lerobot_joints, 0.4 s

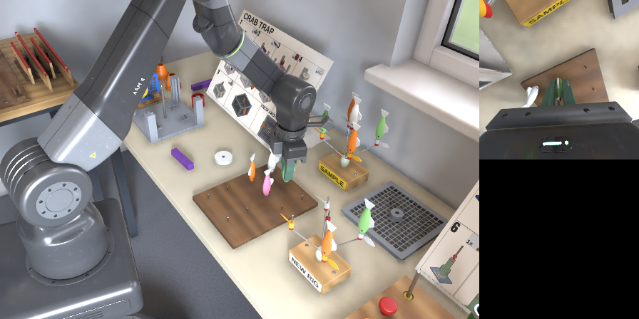R joints -18 53 84 0 43 26, 581 103 825, 0 0 -100, -14 -99 0, 13. Torso joints 468. Base. Camera 168 -626 1548, 28 72 -64, 93 -36 1
{"j1.pos": -18.2, "j2.pos": 53.2, "j3.pos": 83.6, "j4.pos": 0.1, "j5.pos": 42.9, "j6.pos": 26.2, "grip.pos": 12, "t1.pos": 467.7, "forward.pos": 0.0, "left.pos": 0.0, "turn_left.pos": 0.0}

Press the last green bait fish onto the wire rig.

{"j1.pos": -18.1, "j2.pos": 50.8, "j3.pos": 83.5, "j4.pos": 0.1, "j5.pos": 45.5, "j6.pos": 26.2, "grip.pos": 0, "t1.pos": 467.7, "forward.pos": 0.0, "left.pos": -0.1, "turn_left.pos": 0.0}
